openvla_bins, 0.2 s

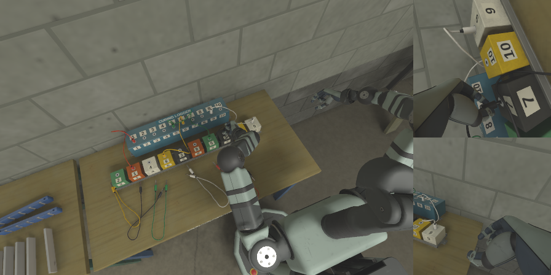R 497 -153 993, -51 52 69, -24 -85 47, 15, tips 13 20 104, 12 59 106, 6 36 62, -8 34 55. L 96 -39 1152, -66 14 74, -30 85 -44, 2, tips 14 -29 104, 14 -49 106, 6 -38 53, -9 -36 47. Base. Camera 1915, -6 -46 -89

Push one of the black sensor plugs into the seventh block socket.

128 128 128 128 128 128 48 128 128 128 128 128 128 128 128 128 128 128 128 128 128 128 128 128 128 0 128 128 128 128 128 128 128 128 128 128 128 128 128 128 128
